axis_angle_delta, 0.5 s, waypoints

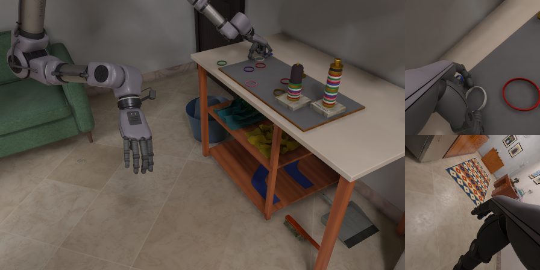R 299 -289 766, -8 -23 -97, 89 -46 3, 96, tips 15 -12 123, 26 105 124, 5 106 125, -16 106 122, -40 102 103. L 229 672 676, 1 0 -100, -58 -81 -1, 32, tips 15 -14 110, 24 -79 111, 5 -43 74, -11 -40 66, -27 -38 59. Base. Camera 855 -779 1363, -45 66 -59, 84 54 -4

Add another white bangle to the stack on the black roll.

right position: 0.0 0.0 0.0; rotation: 0.10 0.64 -0.76 0.8; thumb: 0.0 0.0 0.0; index: 0.0 0.0 0.0; middle: 0.0 0.0 0.0; ring: 0.0 0.0 0.0; little: 0.0 0.0 0.0
left position: 0.0 0.0 -0.5; rotation: 0.12 0.99 0.05 0.7; gripper: 2.5; thumb: 0.0 -0.5 -0.1; index: -0.1 0.5 -0.1; middle: 0.0 0.0 0.0; ring: 0.0 0.0 -0.1; little: 0.0 0.0 -0.1
base: 0.0 0.0 0.0
